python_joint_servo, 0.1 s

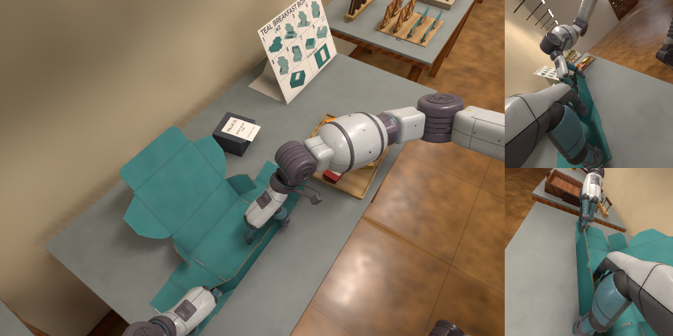R joints 91 21 -79 93 69 -63 1, 672 145 30, -9 -11 -99, 35 93 -13, 62, tips 23 3 154, 20 117 155, 9 54 86. L joints 58 72 -42 93 120 -63 -85, 635 426 40, 15 -16 -98, -11 98 -17, 51, tips 22 -9 153, 22 -107 155, 8 -54 93. Torso joints 445. Base. Camera 375 533 942, 42 -45 -79, -73 -68 1
right.servo_j([1.595, 0.361, -1.380, 1.626, 1.202, -1.106, 0.014])
right.gripper.move(0.062)
right.move_thumb(0.023, 0.003, 0.154)
right.move_index(0.020, 0.117, 0.155)
right.move_middle(0.009, 0.054, 0.086)
left.servo_j([1.009, 1.248, -0.734, 1.619, 2.093, -1.095, -1.487])
left.gripper.move(0.051)
left.move_thumb(0.022, -0.009, 0.153)
left.move_index(0.022, -0.107, 0.155)
left.move_middle(0.008, -0.054, 0.093)
torso.move(0.445)
base.move(0.000, 0.000, 0.000)

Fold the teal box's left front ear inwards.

right.servo_j([1.600, 0.342, -1.395, 1.591, 1.220, -1.133, -0.006])
right.gripper.move(0.060)
right.move_thumb(0.021, 0.003, 0.154)
right.move_index(0.021, 0.113, 0.155)
right.move_middle(0.009, 0.054, 0.083)
left.servo_j([1.087, 1.162, -0.749, 1.539, 2.038, -1.167, -1.431])
left.move_thumb(0.021, -0.008, 0.153)
left.move_index(0.021, -0.107, 0.155)
left.move_middle(0.009, -0.054, 0.093)
